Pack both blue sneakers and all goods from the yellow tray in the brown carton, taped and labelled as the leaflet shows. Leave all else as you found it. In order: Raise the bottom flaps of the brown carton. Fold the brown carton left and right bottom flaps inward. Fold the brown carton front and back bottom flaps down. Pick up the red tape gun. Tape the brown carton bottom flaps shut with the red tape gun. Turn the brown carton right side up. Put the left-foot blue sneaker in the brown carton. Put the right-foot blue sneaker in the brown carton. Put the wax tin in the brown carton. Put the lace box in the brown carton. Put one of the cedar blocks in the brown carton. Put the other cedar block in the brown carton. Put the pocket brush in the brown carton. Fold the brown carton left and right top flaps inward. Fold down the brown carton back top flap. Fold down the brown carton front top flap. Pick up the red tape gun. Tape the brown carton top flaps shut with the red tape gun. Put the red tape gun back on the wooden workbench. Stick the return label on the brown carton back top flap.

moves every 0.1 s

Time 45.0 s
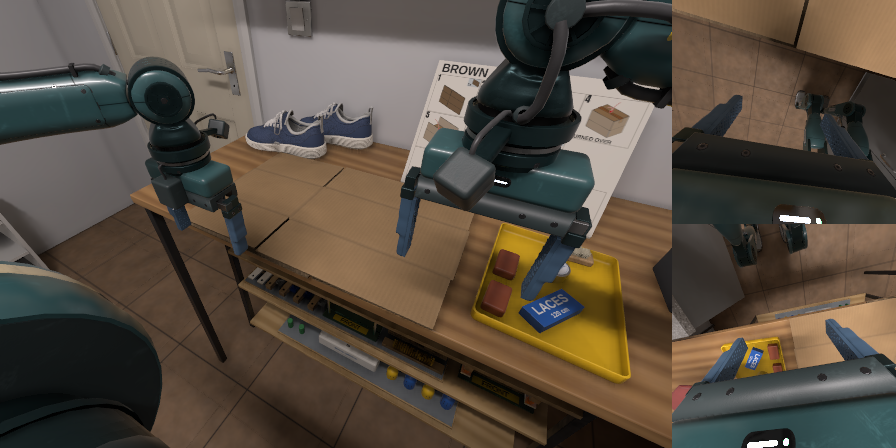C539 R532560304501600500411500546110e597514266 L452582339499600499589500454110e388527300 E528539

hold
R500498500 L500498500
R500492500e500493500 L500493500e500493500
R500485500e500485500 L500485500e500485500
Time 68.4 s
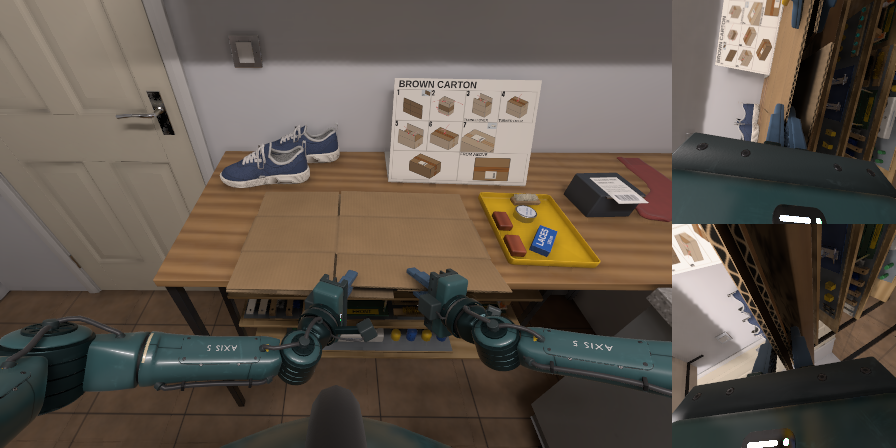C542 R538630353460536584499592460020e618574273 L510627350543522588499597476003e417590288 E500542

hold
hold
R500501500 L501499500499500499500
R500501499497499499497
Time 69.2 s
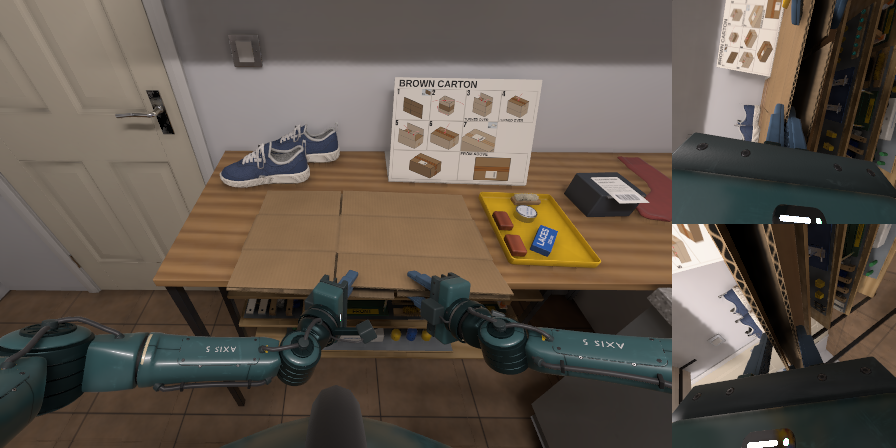C542 R537630347459542581499589454035e619571273 L511627349544521587500597477003e417590288 E500542

R499492466e511494486
R495497471505500500500 L501502500496499500500
R487507481513499499500 L504506498489498500500
R480515489519499499500 L505507497487498500500
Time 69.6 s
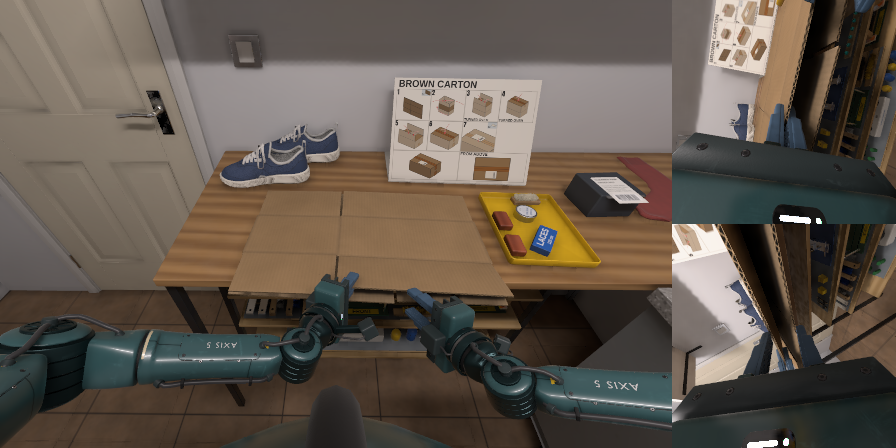C542 R534631336458532585500594465034e621574269 L512628349543528586500595470003e417590288 E500542

R477519494521500500500
R479517502521500500500e471536505
R482515508518500499500
R488510514512500499500 L500504499
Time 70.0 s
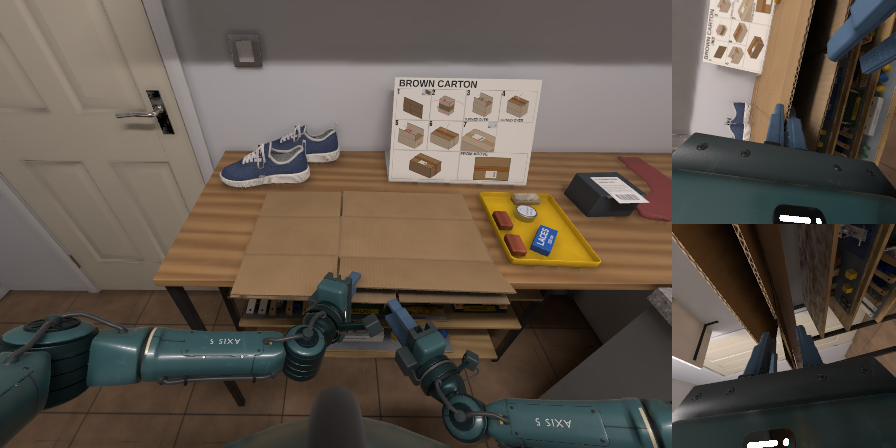C542 R525637338459507591500600493034e609588270 L512628349542529586500595468003e418590289 E500542

R495505520505500500500
R500501524
R501500525500500500500
R501500520
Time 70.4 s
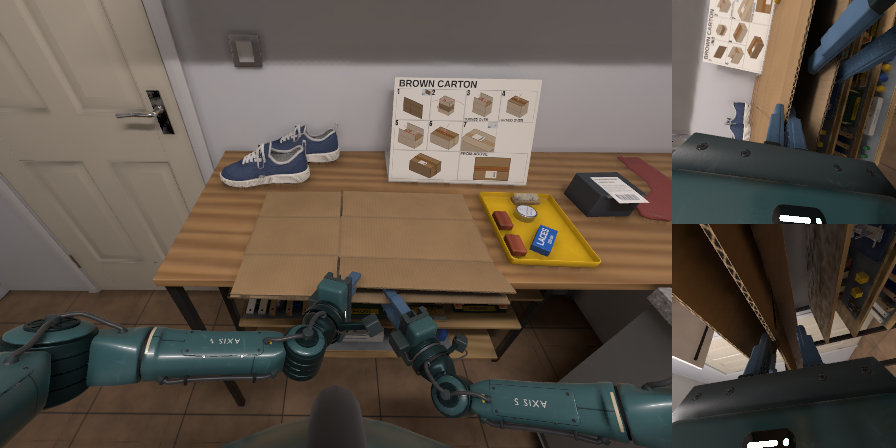C542 R525637347458504591500600496034e605590274 L512628349542529586500595468003e418589289 E500542

R501500510
R500500502499500500466
R500500500
hold
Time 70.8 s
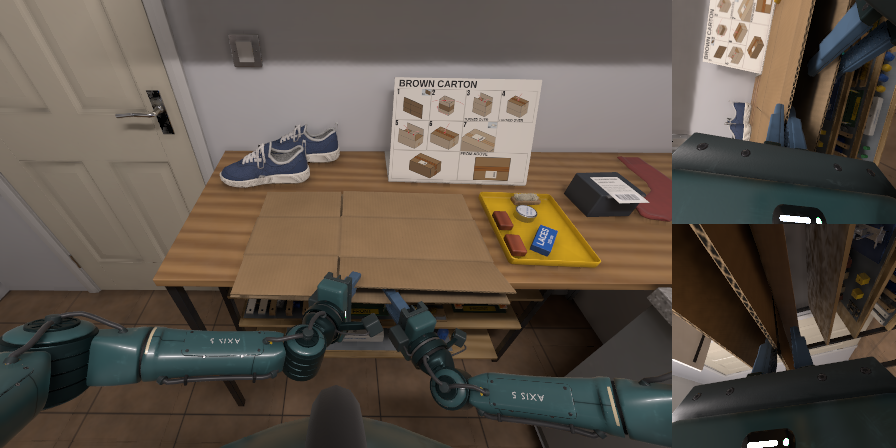C542 R525637349458505591500600495016e604590274 L512628349542530586500595468003e418589289 E500542

hold
hold
hold
hold
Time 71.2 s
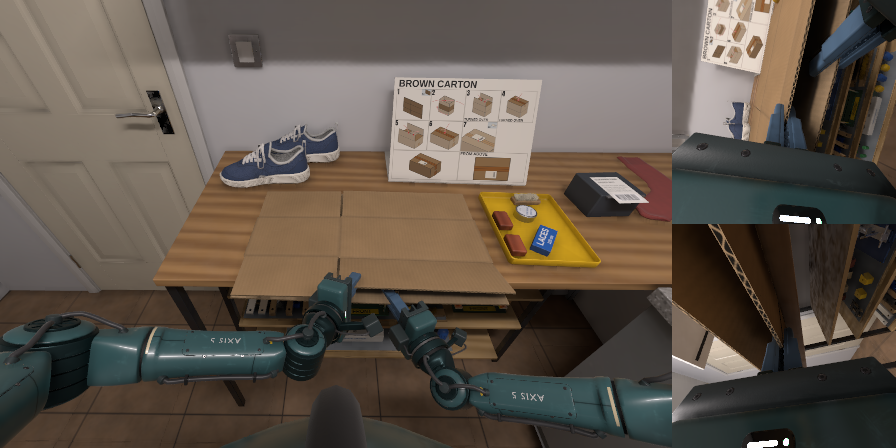C542 R525636349458503591499600497003e604590274 L512628349542530586500594467003e418589289 E500542

hold
hold
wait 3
L497498500501501499500
L494494501505501499500
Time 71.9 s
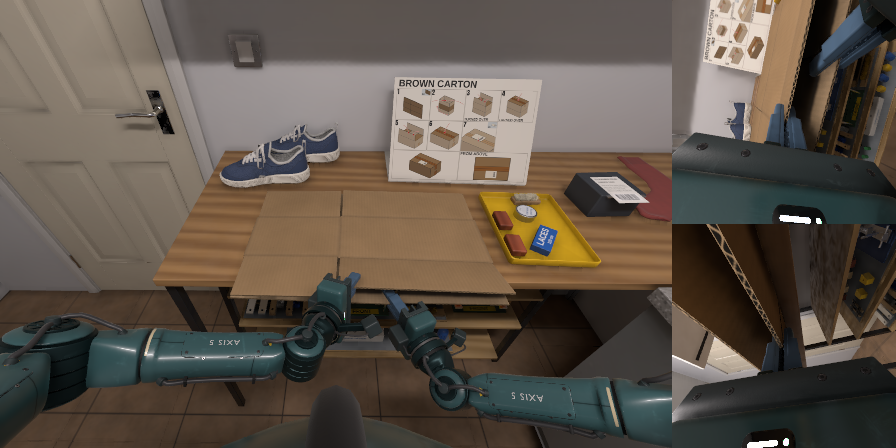C542 R524636349459503591499600497003e604590274 L512628349542528586500595469003e418590289 E500542

L493488501505501500500
L493485501e491491503
L494483501501500500500e491490504
L493482501502500500500e491491502
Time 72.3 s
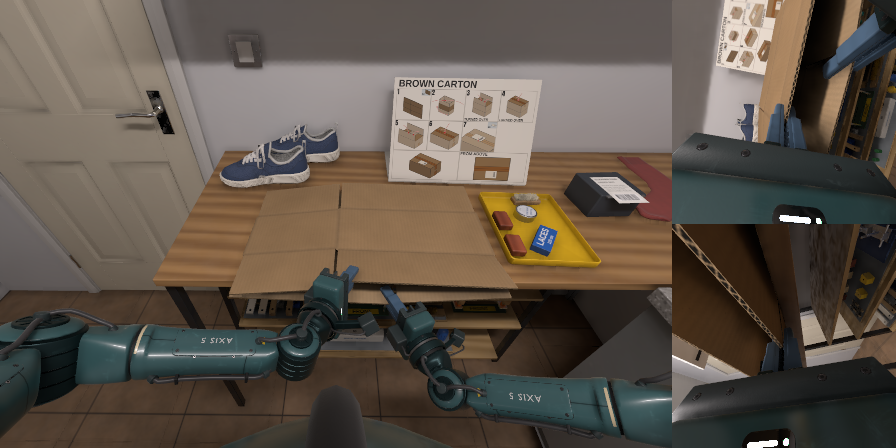C542 R524636349459503591499600497003e603591274 L510622349543524587500596474003e416588289 E500542

L491480500505500499500e490494500
L489479500508500499500
L486477500510500500500
L483474500511500500500
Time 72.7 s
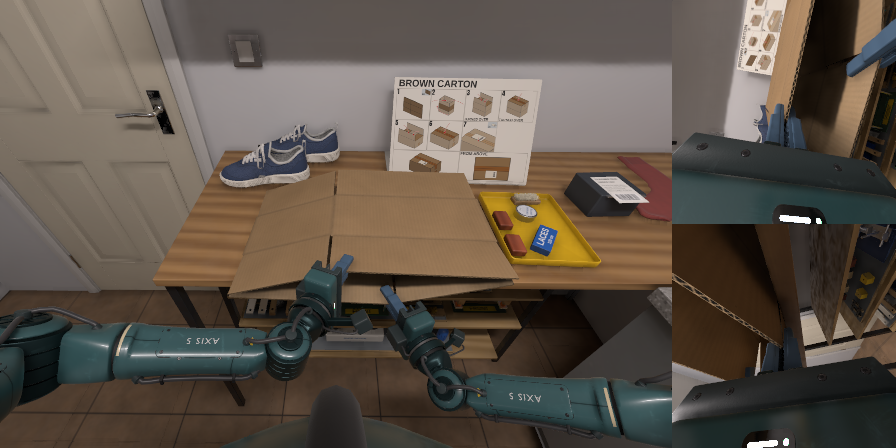C542 R524636349459502591499600497003e603591274 L507612348543513589500599486003e412586289 E500542

L479472500509500500500
L476470500507500500500
L471469499506500500500e472481494
L467469499506500500500e469478492
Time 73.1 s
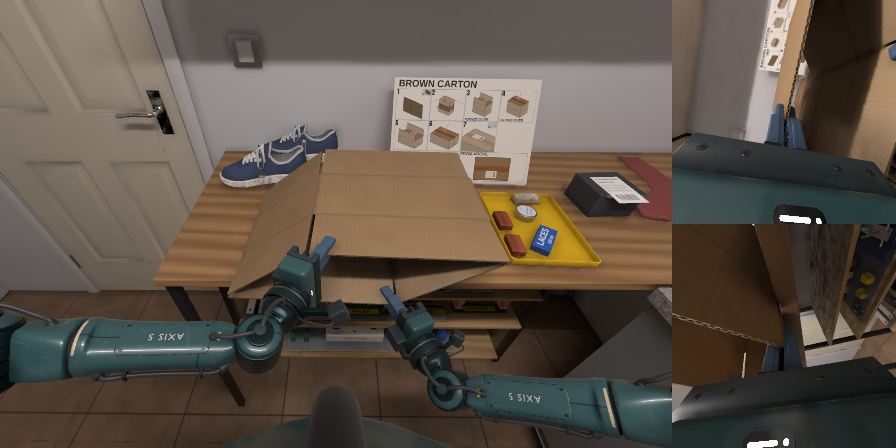C542 R524637349459502591499600497003e603591274 L497599348543502590501600497003e403581287 E500542

L463470500504500501500
L459471500502500501500
L454473500501500501500
L451476500
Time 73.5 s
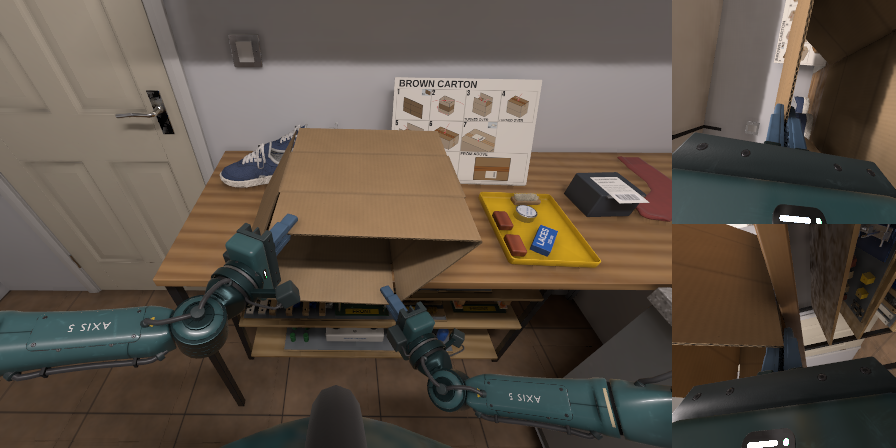C542 R524637349459502591499600497003e603591274 L481587348543499590501600501003e389571280 E500542

L447480500e463468466
L444484500e466467462
L443490500e470471458
L444495500e476475458
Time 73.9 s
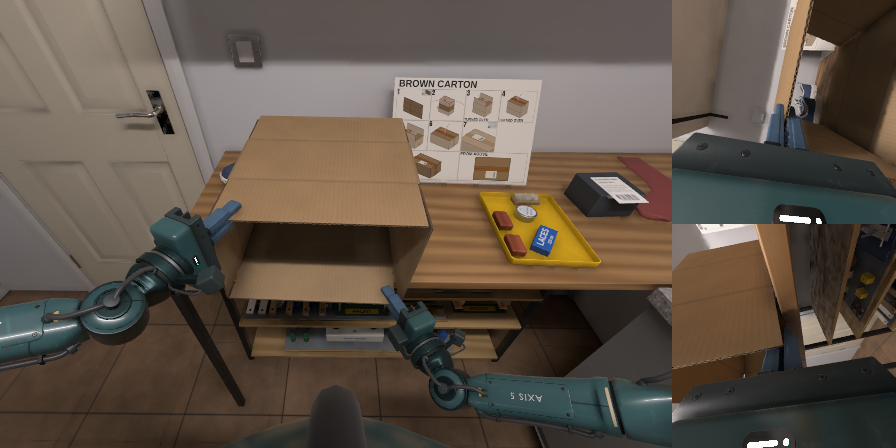C542 R524636349458502591499600497003e604590275 L458581348544500590501600500003e374558264 E500542

L445501501500499501500
L446505501
L450509501
L455511501
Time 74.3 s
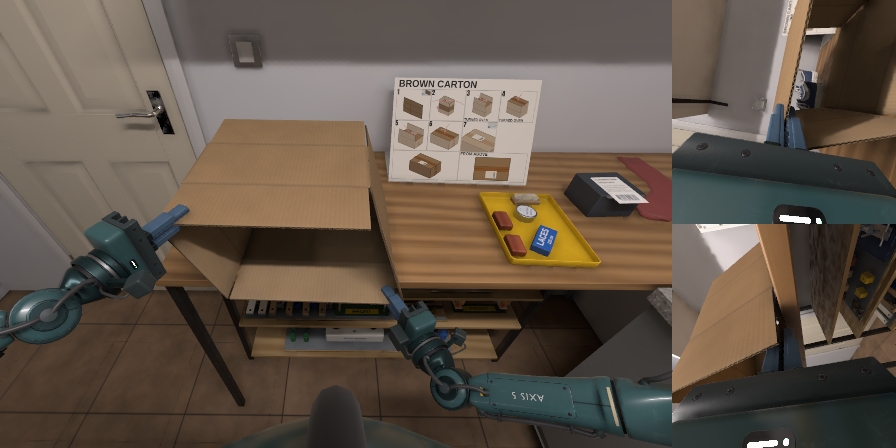C542 R525637349457503590499600497003e604590274 L437584348545500590500600499003e368551249 E500542

L459514501
L463515501
L470514501
L479510501
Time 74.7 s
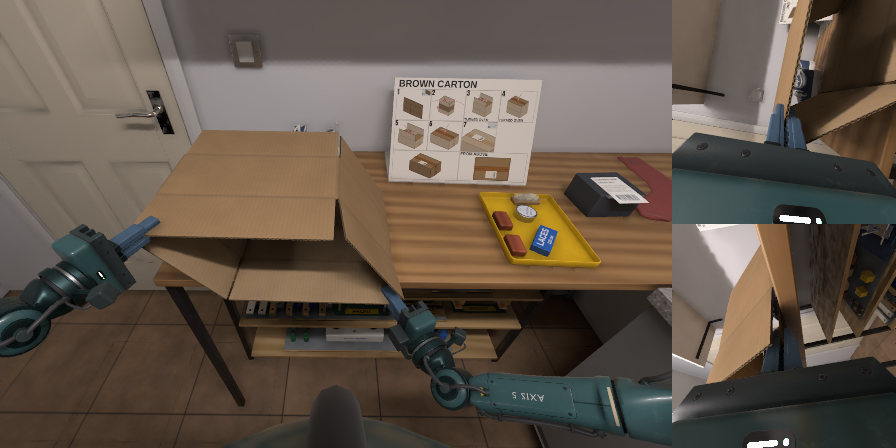C542 R524637349457502590499600497003e604590274 L423591348544501590500600499003e368549245 E500542

L491503501502498500500
L502496501
L513489500
L522485500
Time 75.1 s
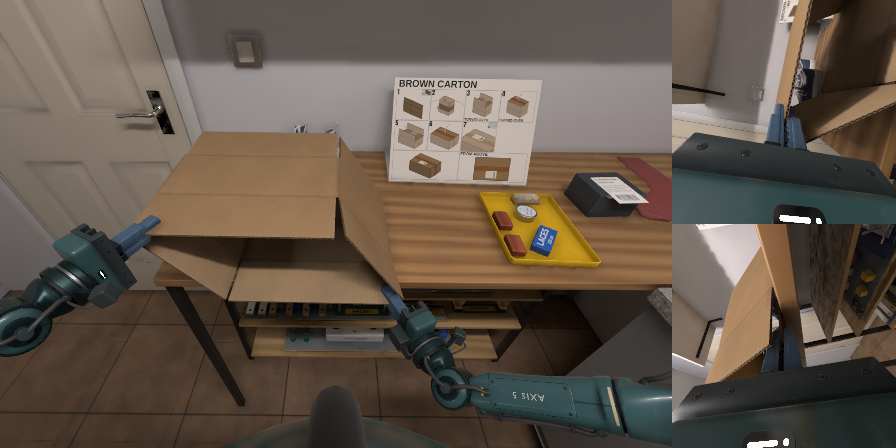C542 R524637349456502590499600497003e604590275 L426589349543501590500600499003e368549245 E500542

L533482500
L545481500
L560483499e508513529
L567487499
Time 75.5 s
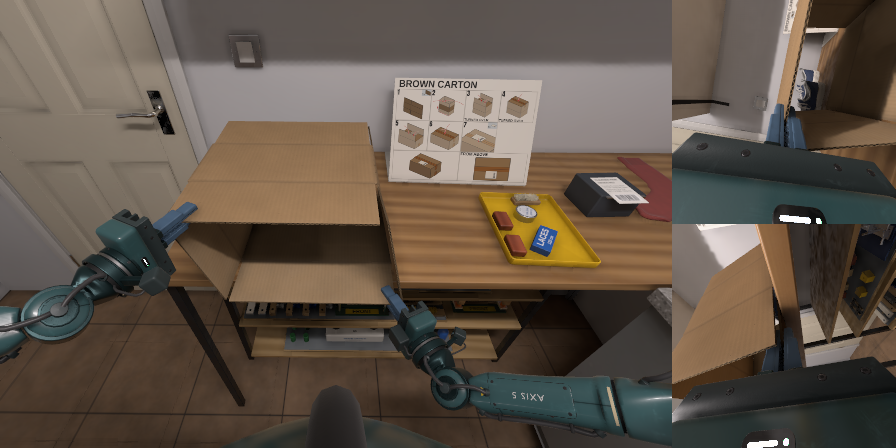C542 R525637349457502590500600497003e604590275 L446582349541500591500600500003e369552252 E500542

L547494499
L518499499
L503500499500502500500
hold
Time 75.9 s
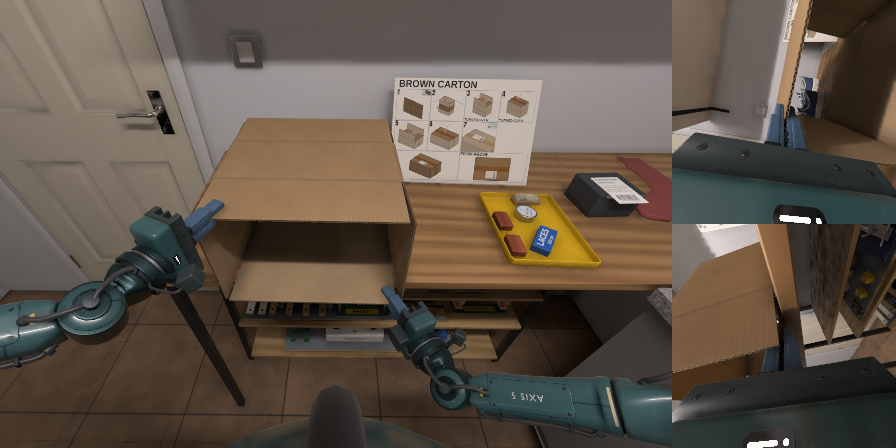C542 R525637349458502591499600497003e604590275 L454581349542500591500600500003e372556259 E500542

hold
hold
hold
L502499499
hold
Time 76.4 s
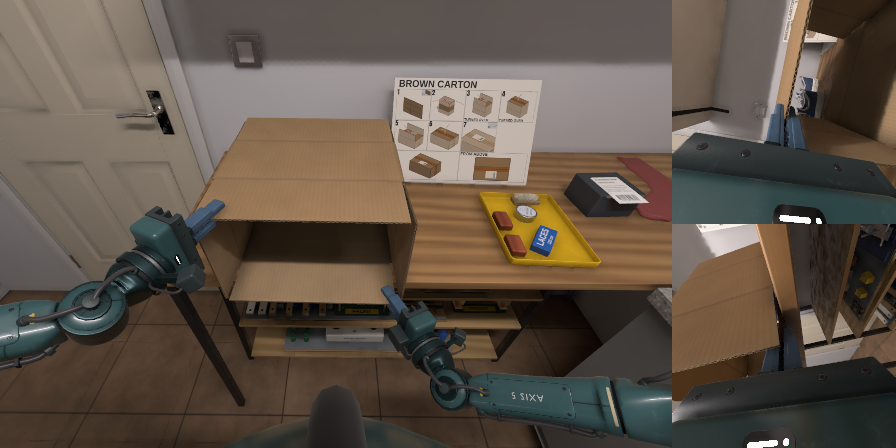C542 R525637349458502591499600497003e604590274 L454581348542500591500600500003e372556259 E500542

hold
hold
R502485501493501500500 L500481510496501500500
R502466502488501500500e521476503 L501462521491501500500
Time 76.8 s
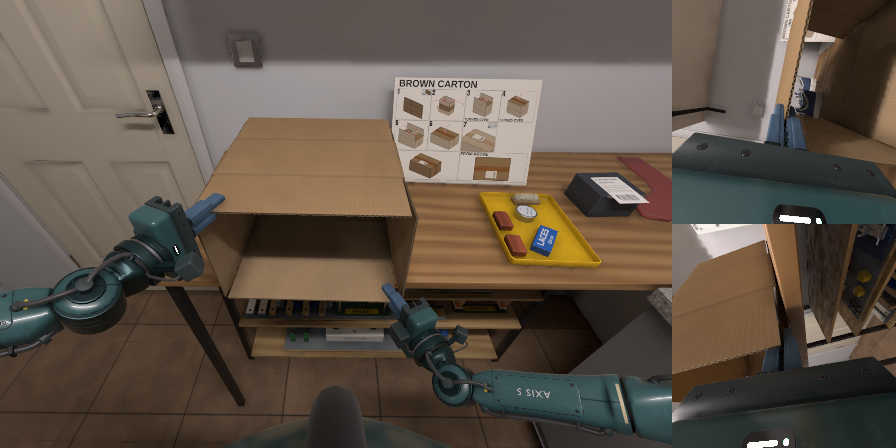C542 R525632349458508590499600491003e606589274 L454576351542506591500600494003e372555259 E500542

R502455504487501500500e523469506 L502452526490501499500
R502458504487501500500e519469507 L503456527490501499500
R503459505487500500500e516467507 L503459529490501499500
R504460504487500500500e515464508 L505462528489500498500
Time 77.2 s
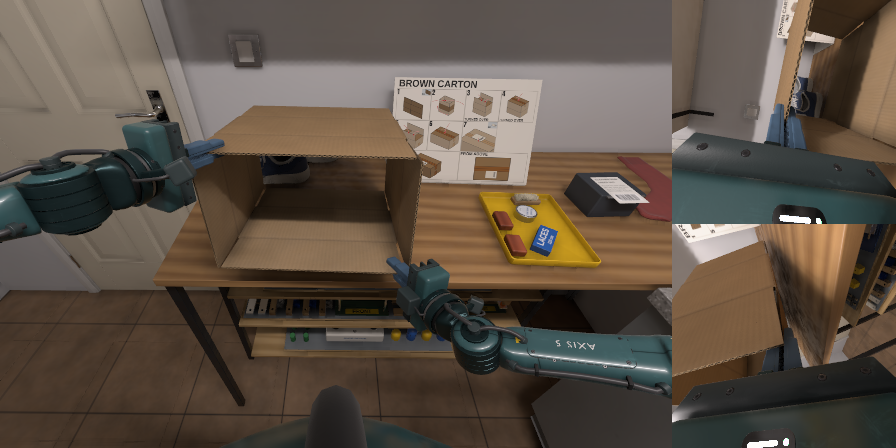C542 R526614351458525587499596472003e614575277 L455560363542522588499597476003e373542266 E500542

R504460501487500500500 L506464526488500498500
R504462499486500500500 L505466524488500498500
R504463498486500501500 L504468522488500498500
R504464496486500501500 L505471520488500498500e517464513
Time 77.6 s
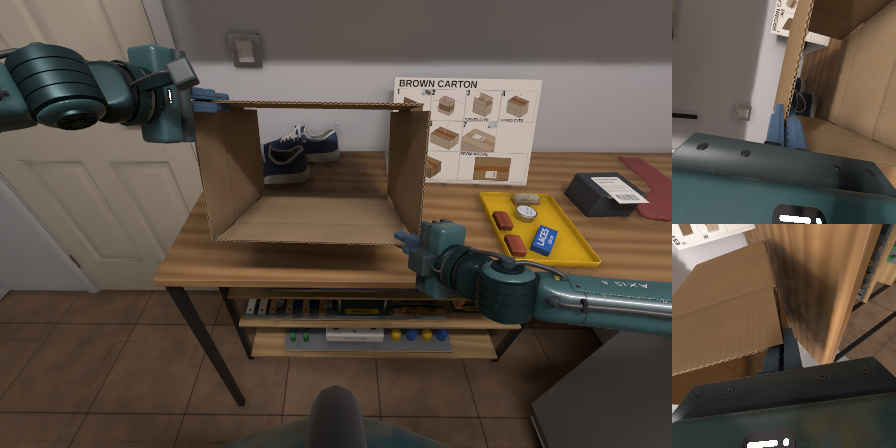C542 R528598350458542581499589454003e620559279 L457547374541540582499590456003e380525275 E500542

R504465494486500501500 L505473517489500498500e518468512
R504466491486500501500 L505475514489500498500e517476511
R503467488486500501500 L504478510488500498500e516483511
R503468485486500501500 L504481507488500497500e515488511
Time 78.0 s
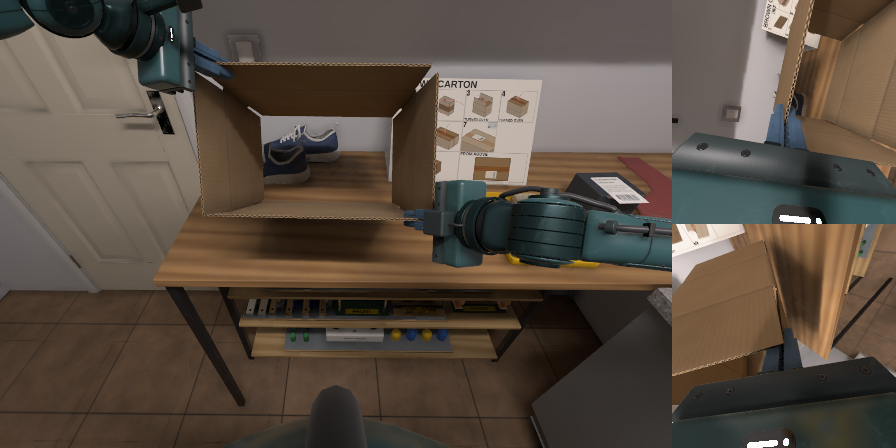C542 R530583346458557571500578437003e622545279 L459538380541555573499580440003e388514281 E500542

R503470484486499501500 L505484505489500497500
R503471483486499501500 L505486503489500496500
R503472481486499501500 L505488501489501496500
R503474480486500502500 L505490499489501496500
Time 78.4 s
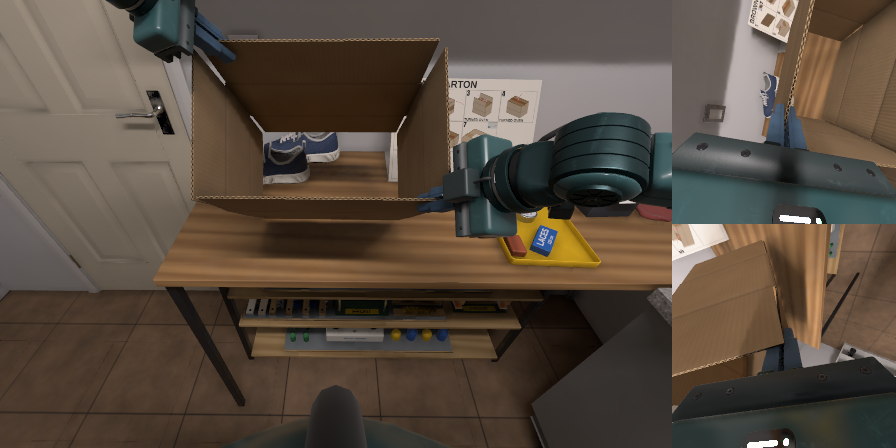C542 R532571339459570558500564423003e624534277 L460533381541568561499567426003e395510286 E500542

R502476479486499502500 L505493497488500497500
R502477479486499502500e503486493 L505496495488500497500
R503479479487499502500e501488494 L505498494489500496500
R502482479487499502500e501491495 L504500492490500497500
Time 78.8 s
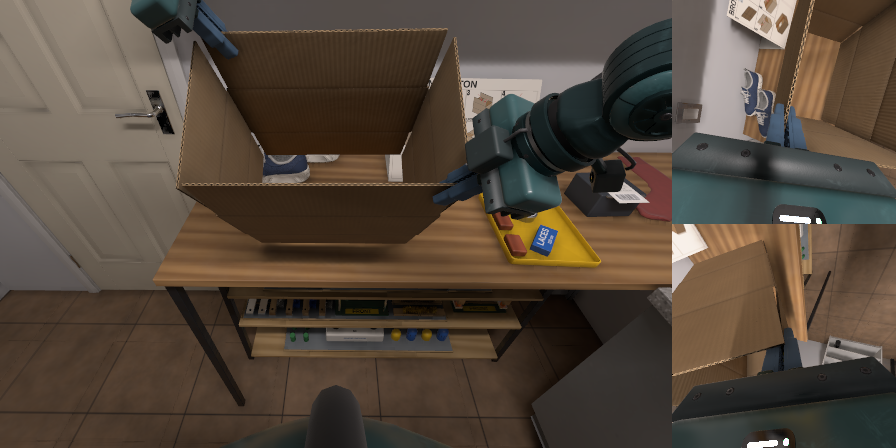C542 R534561330459580544500548412003e624528275 L462531378541578547500552414003e401508290 E500542

R502484479488499502500e501492495 L503502491490500497500
R502485478488499502500 L503504490490500497500
R501487478488499502500 L503506489490500497500
R501488478488499502500 L503507488490500497500
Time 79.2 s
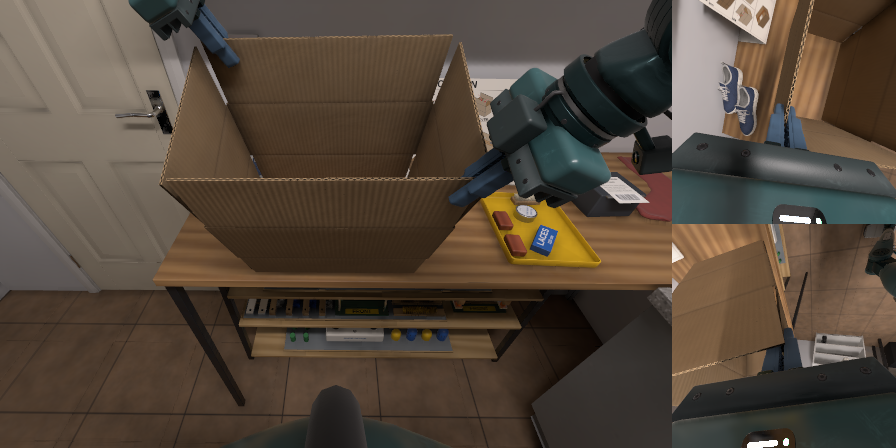C542 R535555321459586530500532405003e624524273 L463534373541585534500537407003e404507292 E500542

R501490478489499502500 L503508487491500497500e502499503
R501491478489499502500 L503510486491500497500
R502492479489499503500 L502511485491500497500
R502493480488499503500 L502513485490500497500
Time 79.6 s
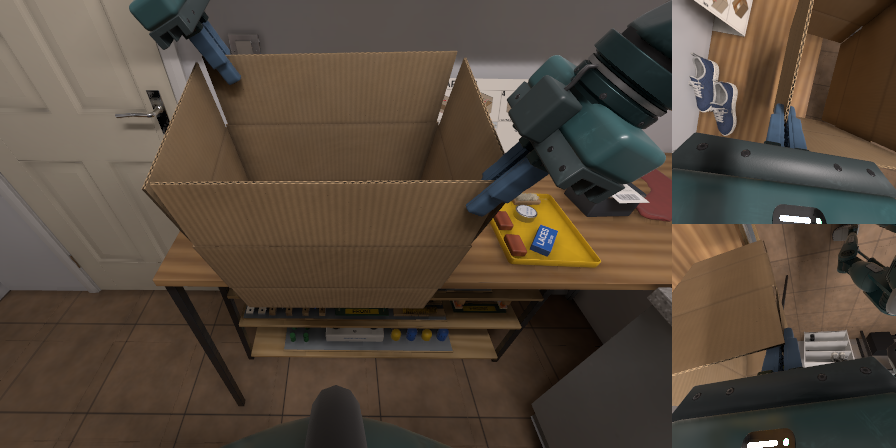C542 R536551312459590516500517402003e624523273 L464538367541589520500522403003e405507292 E500542

R501494480488499502500 L503515485490500497500
R501495480489499502500 L503516485490500497500
R501497480489499502500 L502517483490499497500
R502498480489499503500 L502518482490499497500
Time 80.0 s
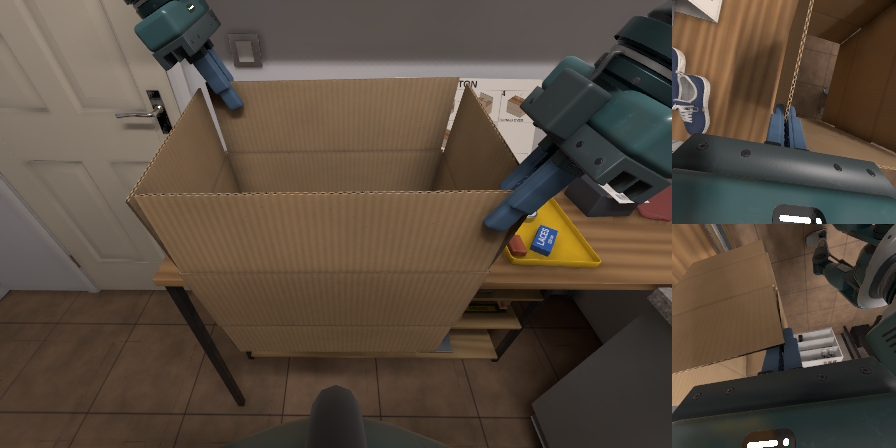C542 R537549304459591501501501400003e624522272 L465546360542591506500506400003e404509293 E500542

R501499484491500502500 L502515486493500497500
R500499492495500502500 L501507494497500497500
Le501498500
L500499501
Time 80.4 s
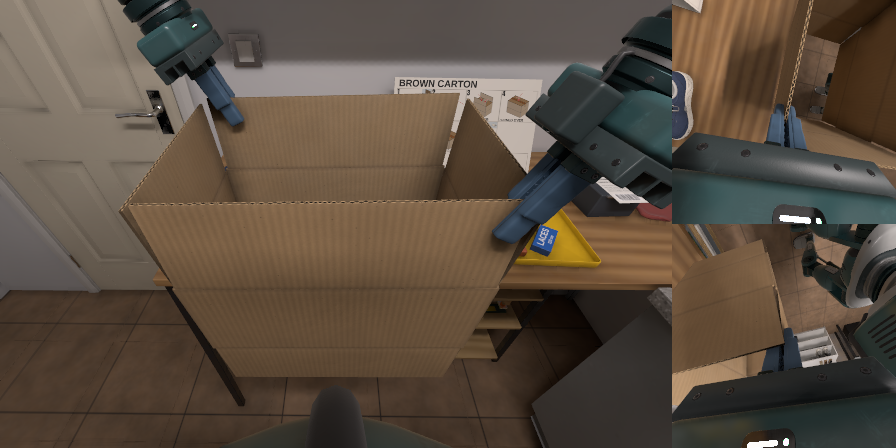C542 R537549301459591496500496400003e625523272 L466549357542591501500501400003e403511293 E500542

hold
B502499500
B509494500
B519488500
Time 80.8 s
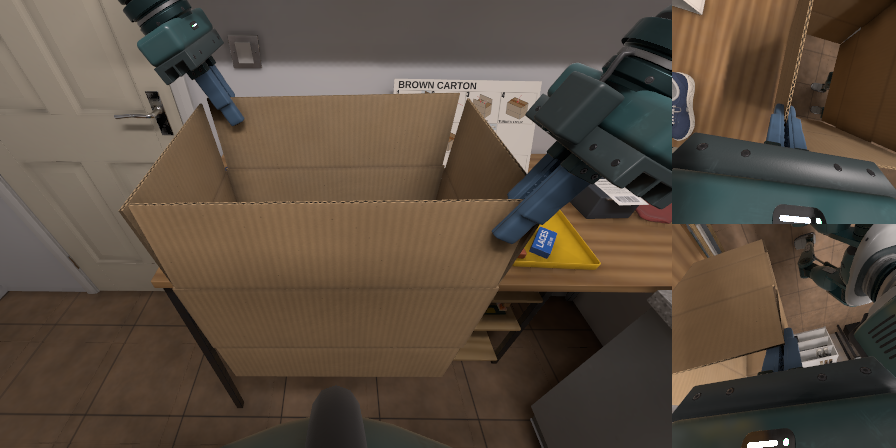C542 R537549301460591497500496400003e624523272 L466548357542591501500501400003e403511293 E500542

B530481499
B539476499
B546471499
B551468499
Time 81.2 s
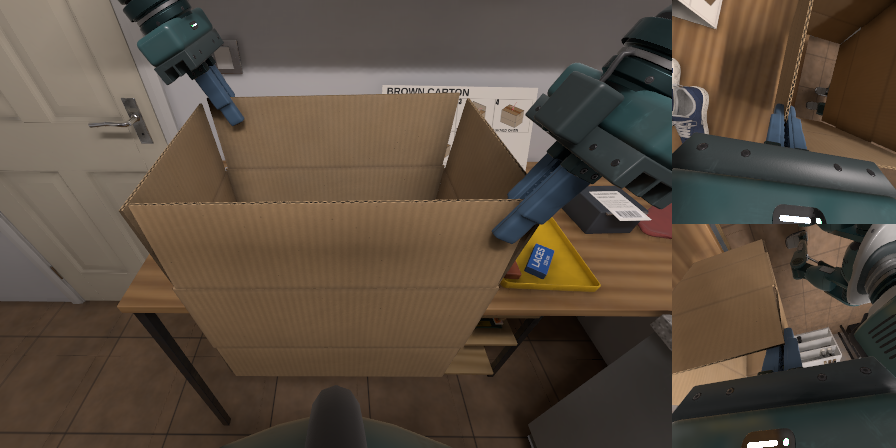C542 R537549301460591496500496400003e623523269 L466549357542591501500501400003e402511291 E500542

B555466499
B556465499
B556466499
B553467498
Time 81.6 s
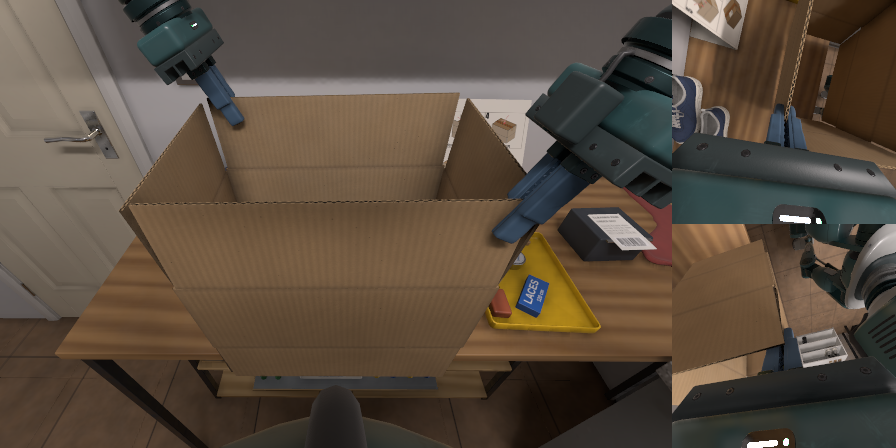C542 R537549301459591496500496400003e623523269 L466549357542591501500501400003e402511290 E500542

B549470499
B542473499
B535478499
B526484499
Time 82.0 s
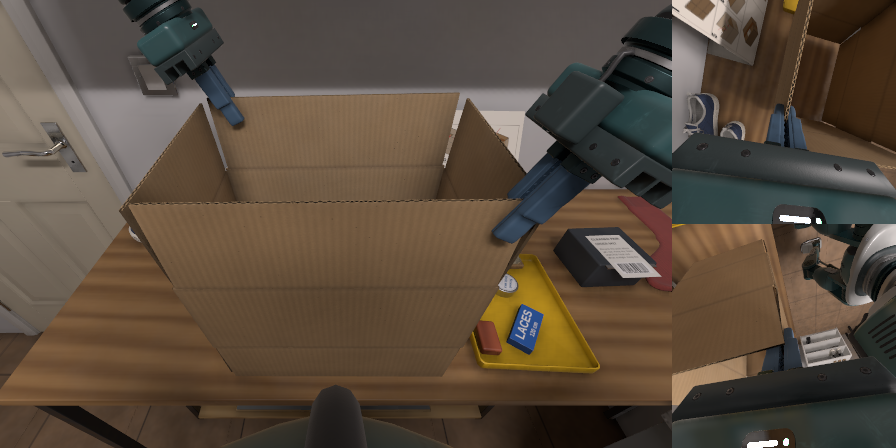C542 R537549301459591496500496400003e623523270 L466549357542591501500501400003e402511292 E500542

B516491500
hold
hold
hold
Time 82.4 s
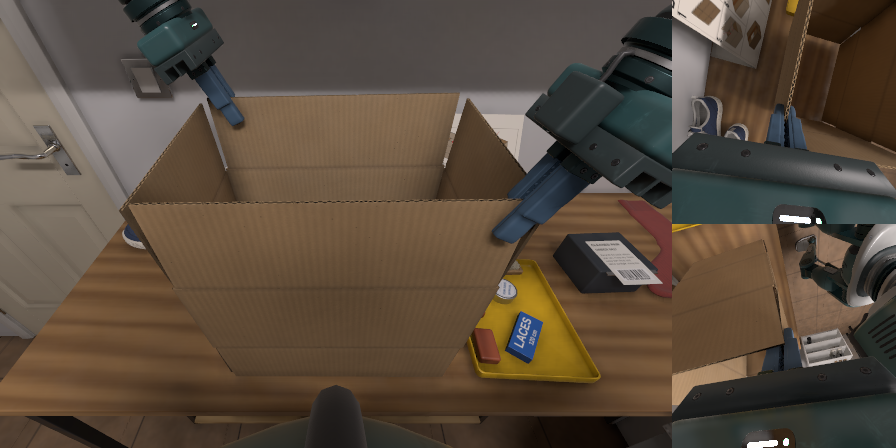C542 R537549301459591496500496400003e625523272 L466549357542591501500501400003e404511294 E500542

hold
hold
hold
hold
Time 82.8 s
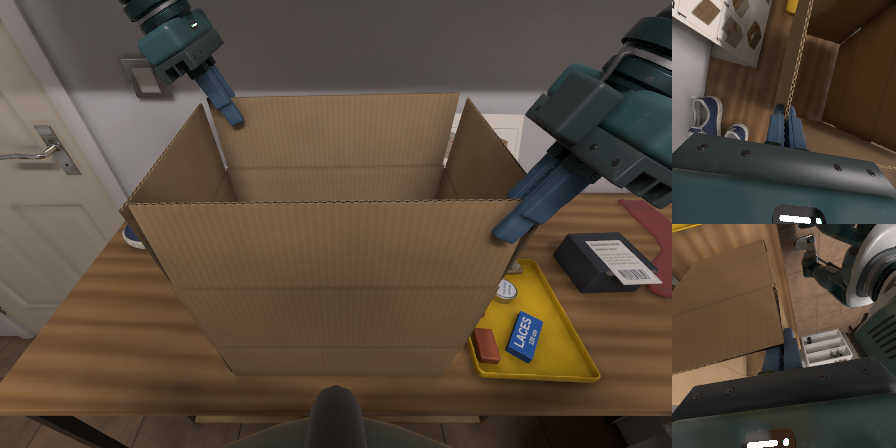C542 R537549301459591496500496400003e625523272 L466549357542591501500501400003e403511293 E500542

R500501500500500500500 L500500499501500498500
R499505500 L499504500
R499510500 L498509500
R499510500 L499509501
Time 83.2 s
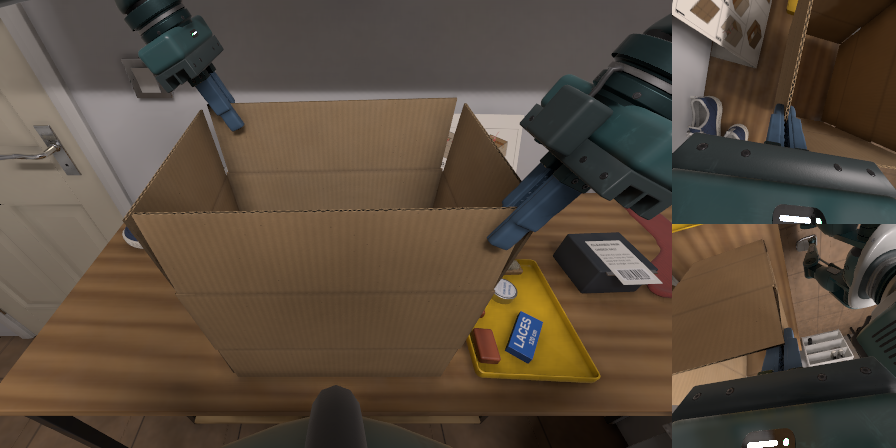C542 R537552301460591497500497400003e625523272 L465551357542591501500501400003e402512293 E500542

R500507500 L500506500
L501503500
R500503500500500499519 L500503500499500499519
R499502500
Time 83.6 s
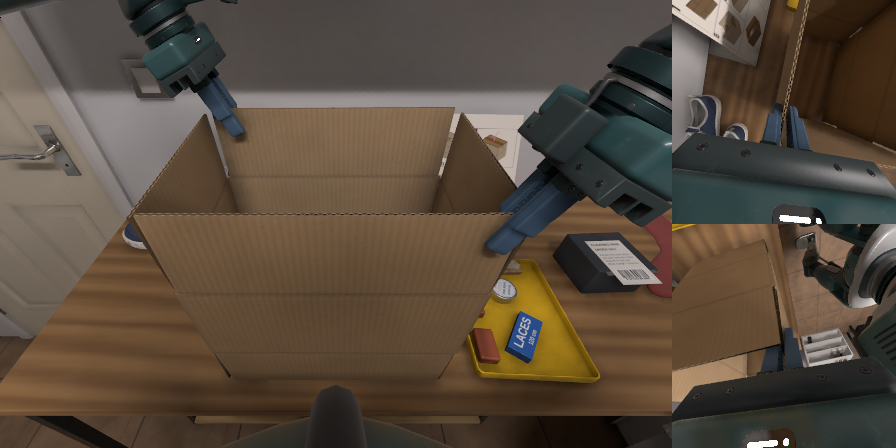C542 R537553301459591497500496400009e625524272 L465553357541591500500500400013e403513294 E500542

hold
hold
hold
hold
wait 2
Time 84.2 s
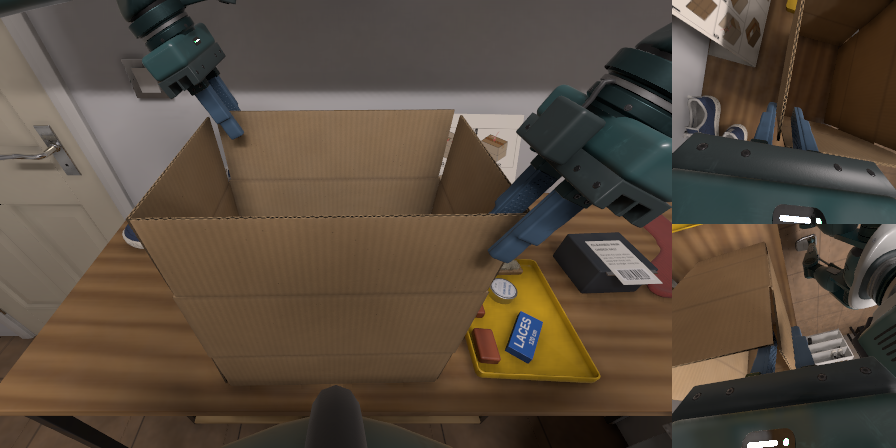C542 R537553301459591497500496400022e625524272 L465553357542591500500500400022e402513294 E500542

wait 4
L499500500
hold
hold
hold
R503481500501499507500 L497482500500499493500
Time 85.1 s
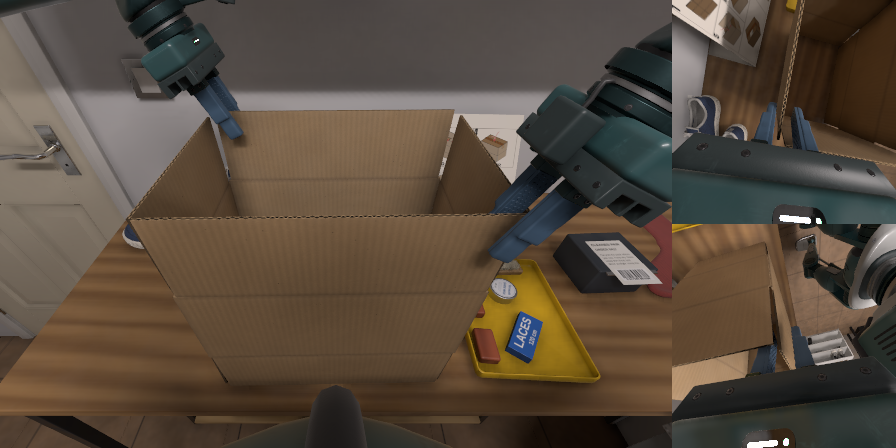C542 R537553301459591497500496400022e625524272 L465553357542591500500500400022e402513294 E500542

R506465503503498514517 L493466497500498487517
R512469514503499513500 L486469485500499489500e479498482
R516484527501500507531 L482484472500500494531
R517494537500501503500 L479495466500500497500
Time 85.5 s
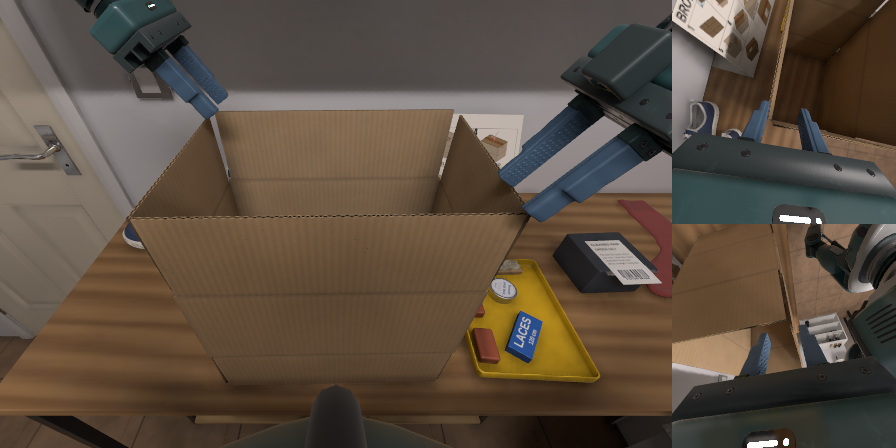C542 R541542308445584498502499400045e627527268 L460542351554584501502500400045e394513287 E500542

R517498540500501502531e496499508 L478498464500501498531
R518499539501501502500 L478499463
R519500538501501501525 L480500463499501499525
R516509533501501501500 L483509469499501499500e478511472
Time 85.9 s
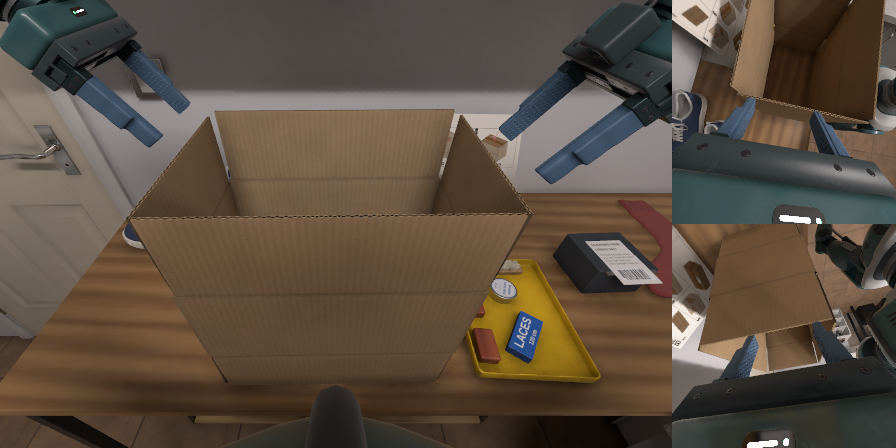C542 R549541324443582499501499400081e626527272 L451541336557582501501501400081e381517274 E500542

R512520526 L486520476
R506532515 L493531487
R500536506 L500536496
R492523501 L508523500
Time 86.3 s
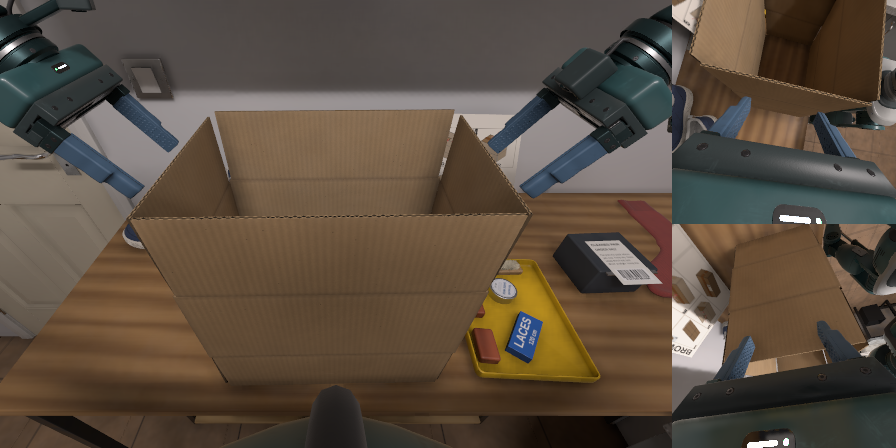C542 R552553331442582500501500400088e626531273 L448553329557582500500500400088e376523267 E500542

R486504500 L514505500
R483495499 L517496500
R483496500e495493507 L516496500
R484498500 L516498500
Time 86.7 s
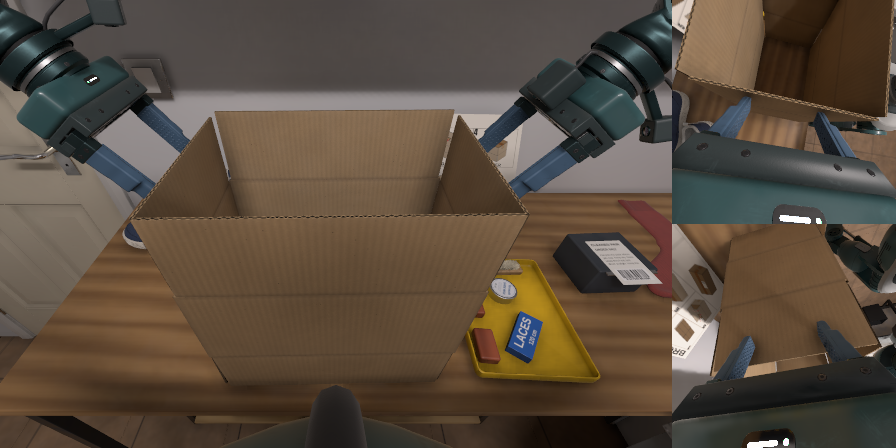C542 R545554331443582500500500400088e624530276 L454554329557582500500500400088e378522270 E500542

R484499500 L516500500e506492506
R484501500 L516501500500500499500
R484502500 L516501500
R485503499 L516503500
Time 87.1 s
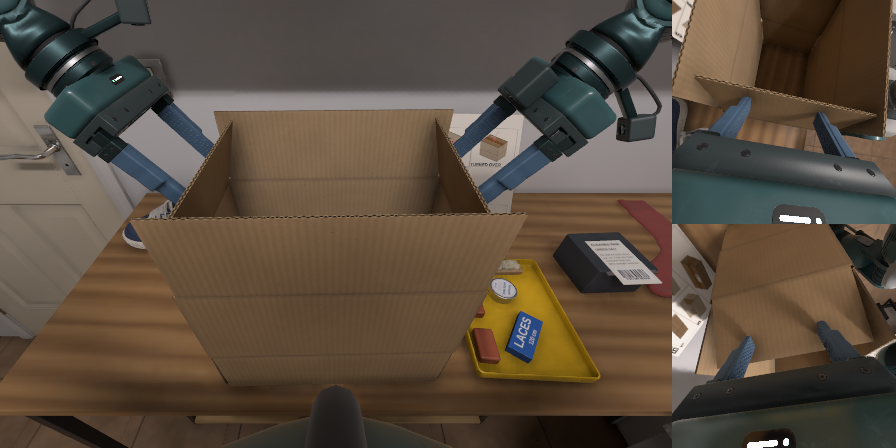C542 R539554331443582500500500400088e622529279 L460554329557582500500500400088e380520273 E500542

R485505499 L515504500
R486506500 L515505500
R487506499 L515506500
R488506499 L514506500
